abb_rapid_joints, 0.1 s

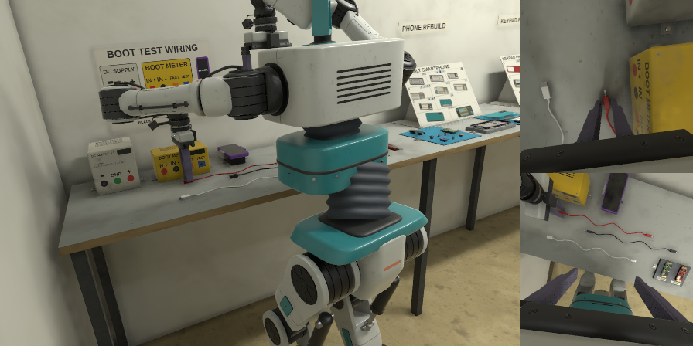R joints 125 12 -82 100 -54 97 -87, 305 9 299, 0 0 -100, 0 -100 0, 128. L joints 88 47 -97 95 88 -83 132, 489 250 22, -1 1 -100, 100 -10 -1, 22. Torso joints 327. Base. Camera -615 603 424, 81 -47 -34, -52 -85 -8
T_ROB_R: MoveAbsJ [124.5,12.2,-82.5,100.1,-53.9,97.3,-87.5], vmax, fine, tool0;
T_ROB_R: g_MoveTo 128.0;
T_ROB_L: MoveAbsJ [88.3,47.1,-96.8,94.6,88.2,-82.5,132.0], vmax, fine, tool0;
T_ROB_L: g_MoveTo 21.8;
Set_torso [327.2];
Set_base [0.0,0.0,0.0];

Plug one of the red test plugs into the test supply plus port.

T_ROB_L: MoveAbsJ [87.5,47.0,-96.9,94.4,87.6,-81.7,132.0], vmax, fine, tool0;
Set_base [0.1,0.0,0.0];
